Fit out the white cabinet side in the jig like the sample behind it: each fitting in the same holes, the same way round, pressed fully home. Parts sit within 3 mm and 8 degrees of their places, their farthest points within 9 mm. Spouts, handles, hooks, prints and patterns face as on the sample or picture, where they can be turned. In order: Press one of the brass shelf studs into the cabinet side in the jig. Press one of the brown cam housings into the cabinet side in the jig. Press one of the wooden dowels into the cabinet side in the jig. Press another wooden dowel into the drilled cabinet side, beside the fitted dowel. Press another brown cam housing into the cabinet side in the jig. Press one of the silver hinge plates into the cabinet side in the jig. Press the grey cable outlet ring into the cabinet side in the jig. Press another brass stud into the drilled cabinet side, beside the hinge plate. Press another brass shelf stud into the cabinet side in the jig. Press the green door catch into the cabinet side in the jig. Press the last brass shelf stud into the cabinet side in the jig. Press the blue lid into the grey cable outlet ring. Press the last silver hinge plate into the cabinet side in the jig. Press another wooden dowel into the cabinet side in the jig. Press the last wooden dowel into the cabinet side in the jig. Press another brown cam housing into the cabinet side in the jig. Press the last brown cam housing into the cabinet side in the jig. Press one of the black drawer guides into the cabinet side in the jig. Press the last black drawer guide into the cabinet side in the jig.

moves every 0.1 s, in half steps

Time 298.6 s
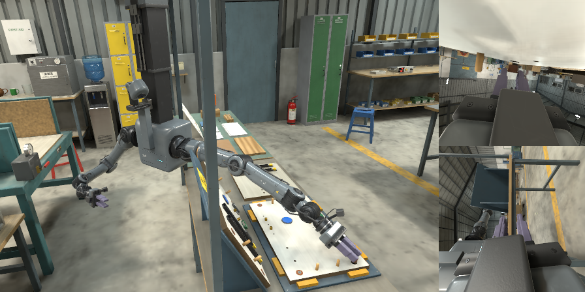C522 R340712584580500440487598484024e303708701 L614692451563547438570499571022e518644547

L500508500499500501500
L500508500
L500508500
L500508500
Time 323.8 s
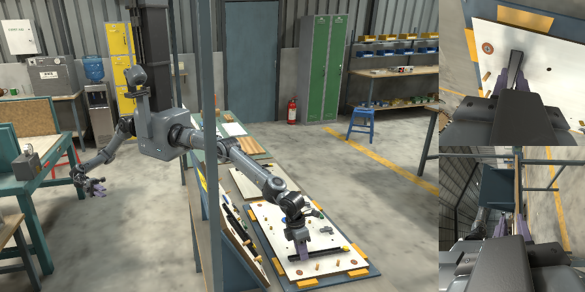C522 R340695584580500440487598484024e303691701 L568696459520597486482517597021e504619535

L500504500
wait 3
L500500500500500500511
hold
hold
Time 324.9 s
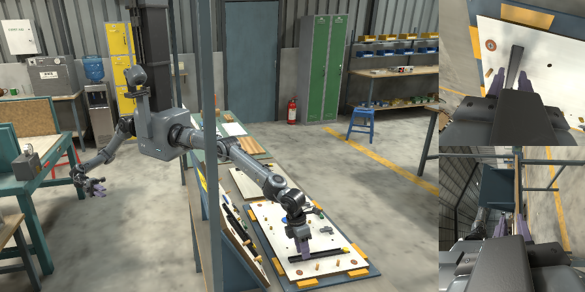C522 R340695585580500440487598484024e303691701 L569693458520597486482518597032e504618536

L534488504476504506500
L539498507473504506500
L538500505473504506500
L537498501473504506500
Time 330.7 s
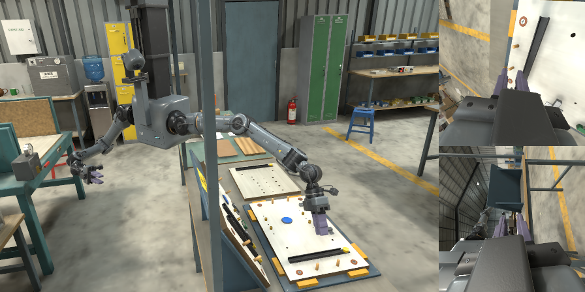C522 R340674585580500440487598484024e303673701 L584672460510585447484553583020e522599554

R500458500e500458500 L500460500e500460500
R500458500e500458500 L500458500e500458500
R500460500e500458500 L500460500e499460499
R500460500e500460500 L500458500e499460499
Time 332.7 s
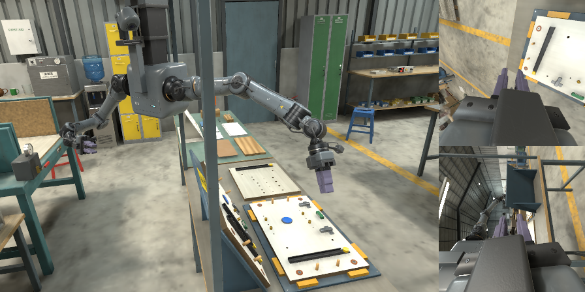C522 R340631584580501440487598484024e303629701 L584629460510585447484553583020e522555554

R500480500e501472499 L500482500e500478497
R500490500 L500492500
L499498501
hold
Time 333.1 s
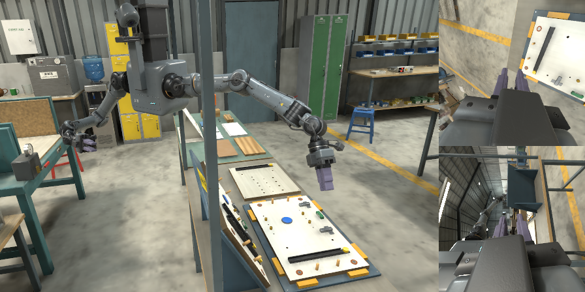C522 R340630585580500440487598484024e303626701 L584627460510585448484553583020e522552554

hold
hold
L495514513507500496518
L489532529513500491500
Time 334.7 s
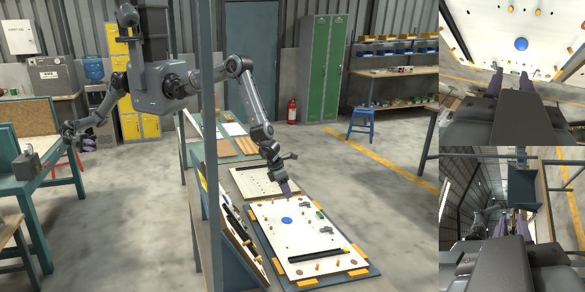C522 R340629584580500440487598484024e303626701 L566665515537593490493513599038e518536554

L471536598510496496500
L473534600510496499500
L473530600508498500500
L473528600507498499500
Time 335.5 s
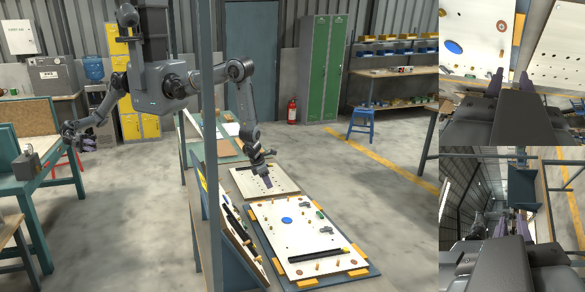C522 R340629584580500440487598484024e303626701 L553679563539592503488502599038e519538554

L474522601503498503500
L473520602503498503500
L474518604503498503500
L473518602501498504500
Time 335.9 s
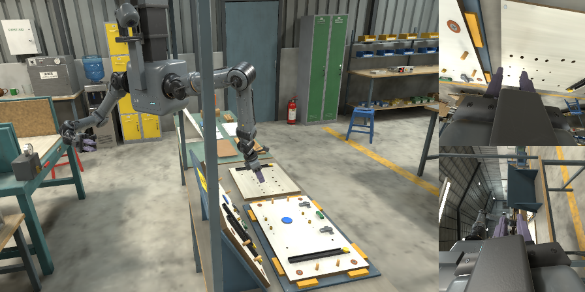C522 R340629584580500440487598484024e303626701 L547683585537593505487500599038e521545554

L474516604501496504500
L474516604501496504500
L474514604500498506500
L474514604500498506500
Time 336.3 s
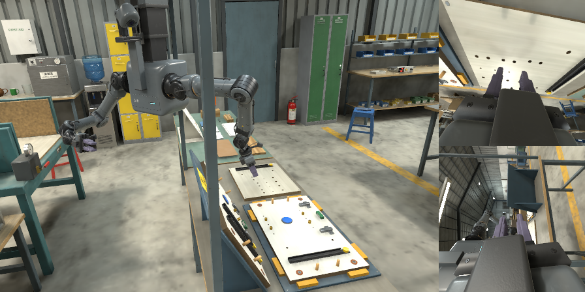C522 R340629584580500440487598484024e303626701 L541687608533594506484499599038e524559554

L475514602500498506500
L474512601500498506500
L473510602498498507500
L475512602498498507500
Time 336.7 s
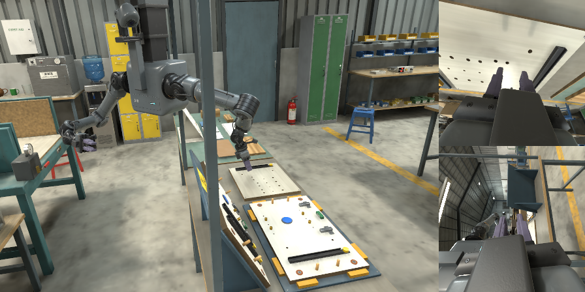C522 R340629584580500440487598484024e303625701 L535689631528596506483499599038e527580561

L475512602498498507500
L476510597497498506500
L481506576497498506500
L486504552
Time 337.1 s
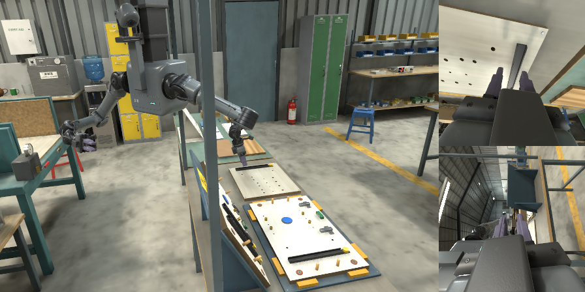C522 R340629585580501440487598484024e303625701 L531691649524597505482499598038e528597576

L495504524
L498502507
hold
hold
hold
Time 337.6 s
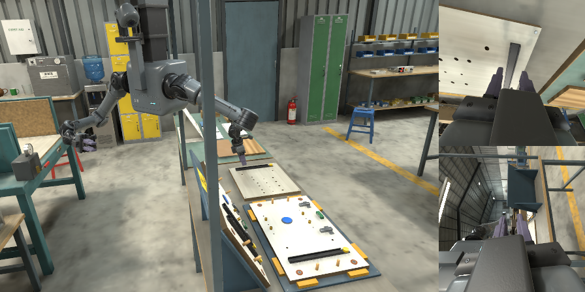C522 R340629584580500440487598484024e303626701 L530691652524597505482499598038e528600580

L500518497
L500536494499498501500
L499542496
L500538500
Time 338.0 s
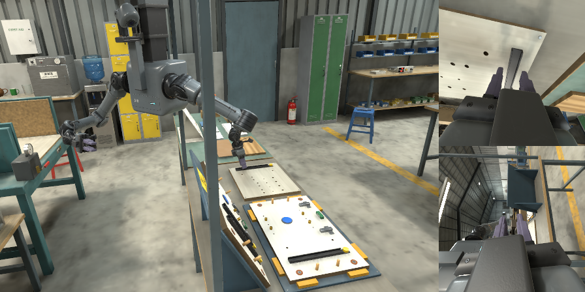C522 R340629584580500440487598484024e303626701 L530698652523597505481500598038e527602580

L500522500
hold
L501500499
L501500499500500500462
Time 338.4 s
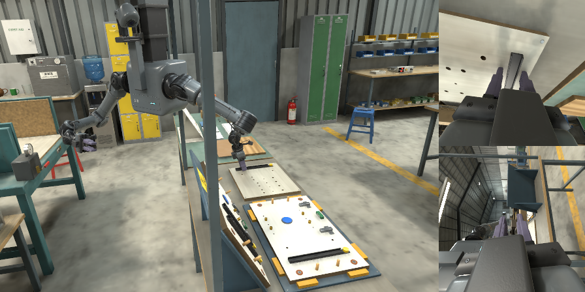C522 R340629584580500440487598484024e303626701 L530700652523597505481500598038e526603580

L500500500
hold
hold
hold
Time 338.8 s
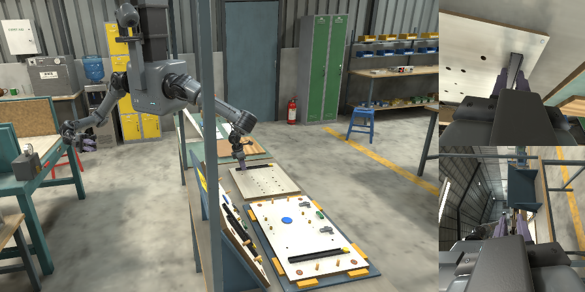C522 R340629584580500440487598484024e303626701 L530701652523597505481500598023e526603580

hold
hold
hold
L500482500
L502464496
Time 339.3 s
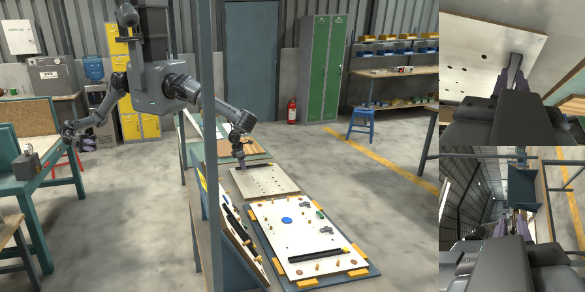C522 R340629584580500440487598484024e303626701 L530699652523597505481500598021e527602580

L506452475
L510448449
L514454424
L517466407
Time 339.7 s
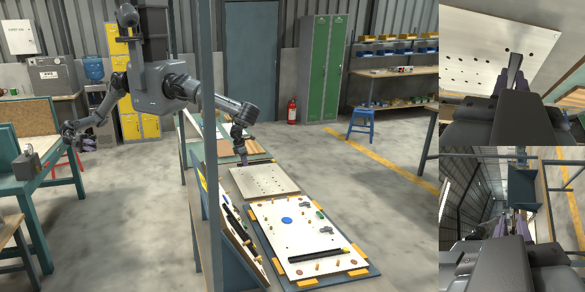C522 R340629584580500440488598484024e303626701 L533688639523597505481500598021e528591571

L519470400
L520470399
L519470400
L519470400
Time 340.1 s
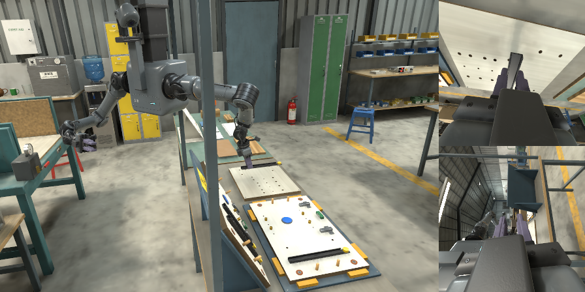C522 R340629584580500440488598484024e303626701 L537681617523597505481500598021e526567557

L520470402
L520470402
L519470400
L520470399501502499500
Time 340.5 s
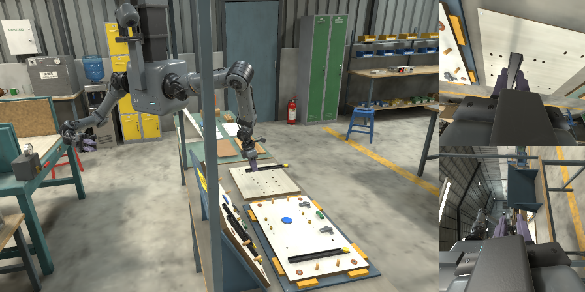C522 R340629584580500440488598484024e303626701 L541675595523597505481500598021e519545552

L520470399
L520470402
L519470400
L519470400
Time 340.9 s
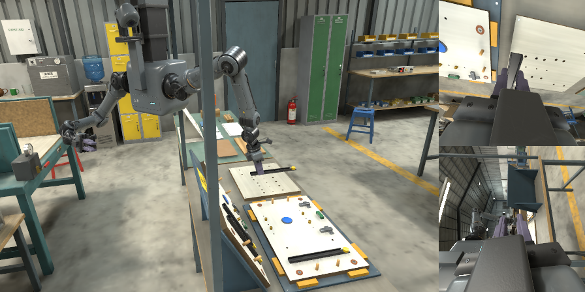C522 R340629584580500440488598484024e303626701 L545668572523597505481499598021e512530551

L519470400
L520470402
L520470402
L519468400
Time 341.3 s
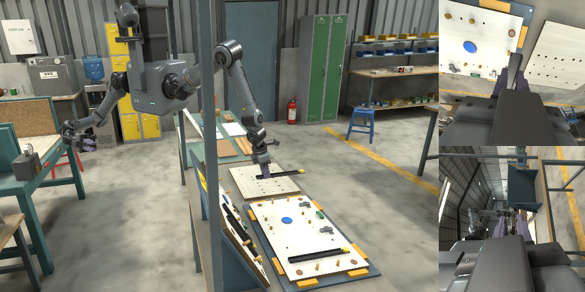C522 R340629584580500440487598484024e303626701 L550661550523597505481499598021e507523551

L519470400
L520470399
L519470400
L519468400
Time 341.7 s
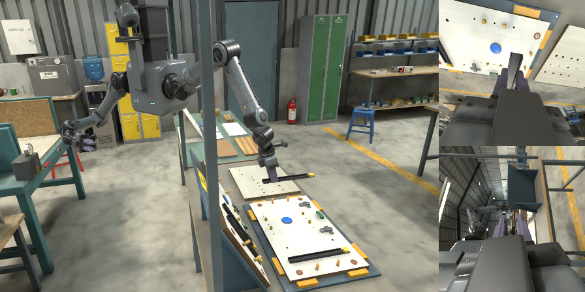C522 R340629584580500440487598484024e303626701 L554654528523597505481499598021e505522550

L520468402
L520470402
L519470403
L519468400
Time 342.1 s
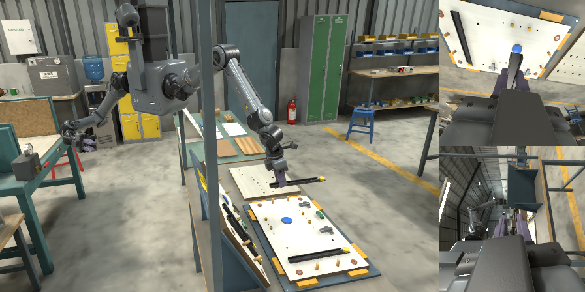C522 R340629584580500440487598484024e303626701 L557649509523597505481499598021e504525546

L519468400
L520468402
L519470403
L519470406
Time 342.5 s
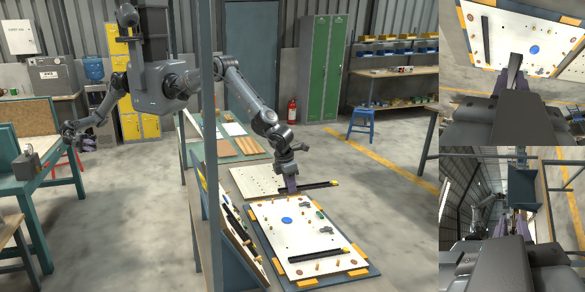C522 R340629584580500440487598484024e303626701 L561642487523597506481499598021e503535540

L515476426
L513482449
L508490473
L502496490499500499500
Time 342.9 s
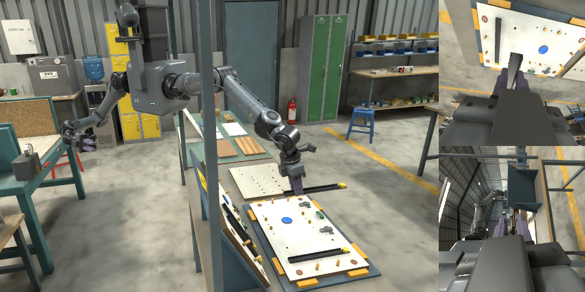C522 R340629584580500440487598484024e303626701 L564638475523597505481499598021e501544535

hold
L500500500
hold
R500506500 L500504500
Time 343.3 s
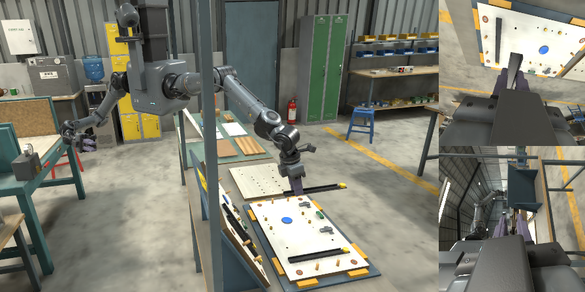C522 R340629584580500440487598484024e303626701 L564638475524597505481500598021e501544535

R500514500e500514500 L500514500e496512498
R500524500e500528500 L500524500e496524498
R500534500e500538500 L501534501e497534500
R500542500e500540500 L500542500e500542500
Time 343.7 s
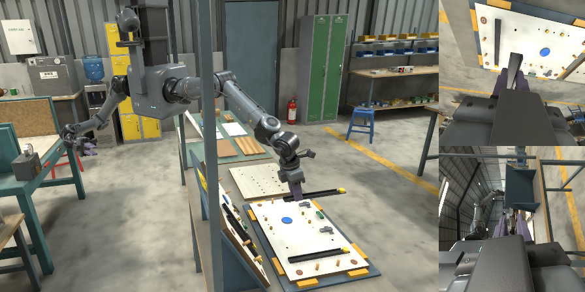C522 R340636584580500440487598484024e303631701 L564645475524597505481500598021e500549535

R500552500e500542500 L500550500e501548499
R500552500e500542500 L500552500e500548497
R500544500e500542500 L500544500e499544499
R500540500e500542500 L501538499e500540500
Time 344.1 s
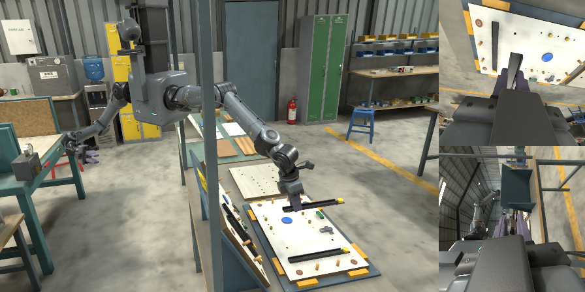C522 R340646585580500440488598484024e303640701 L564654475524597505481500598021e500560535

R500540500e500542500 L501538499e500540500
R500542500e500542500 L500542500e499542499
R500542500e500542500 L500542500e499542499
R500540500e500540500 L500538500e500540500
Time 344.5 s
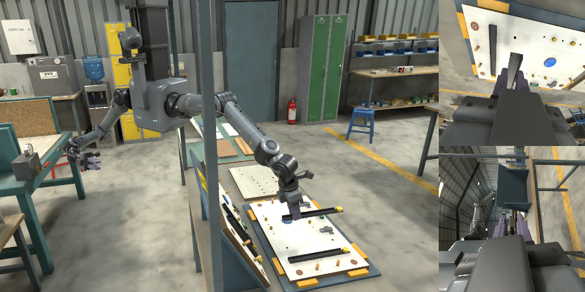C522 R340656585580500440487598484024e303649701 L564665475524597505481500598021e500569535

R501540499e500540500 L500538500e500540500
R501540499e500540500 L500540500e499540499
R500538500e500540500 L500538500e499540499
R500538500e500540500 L500538500e499538499
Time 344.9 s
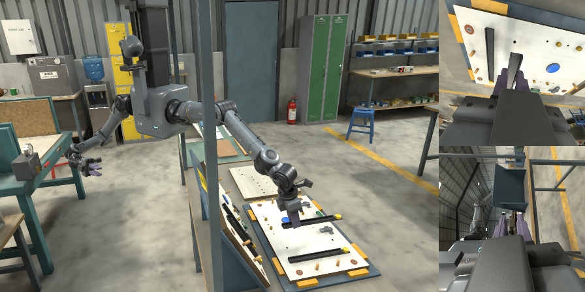C522 R340664584580500440487598484024e303658701 L564672475524597505481500598021e501578535

R500540500e500540500 L500538500e499540499
R500542500e500542500 L500540500e499542499
R500544500e500542500 L501544499e499544499
R500540500e500542500 L500540500e499542499
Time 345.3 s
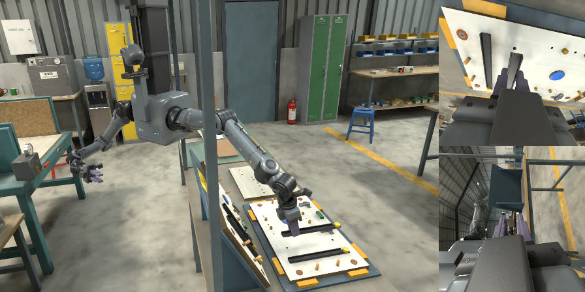C522 R340674585580500440487598484024e303668701 L564683475524597505482500598021e500587535

R500540500e500542500 L500540500e500540500
R500540500e500542500 L500538500e500540500
R500534500e500540500 L500532500e499536501
R500522500e500534500 L500522500e497526500
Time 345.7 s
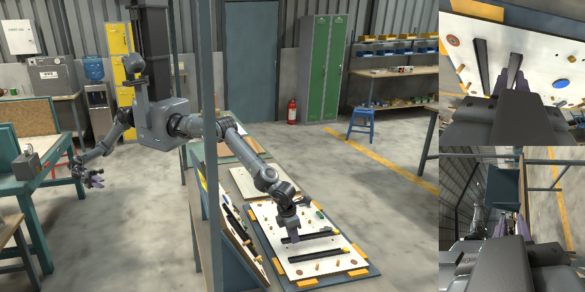C522 R340682585580500440487598484024e303677701 L564691475524597505481500598021e500596535

R500512500e500518500 L501510499
hold
hold
hold
hold
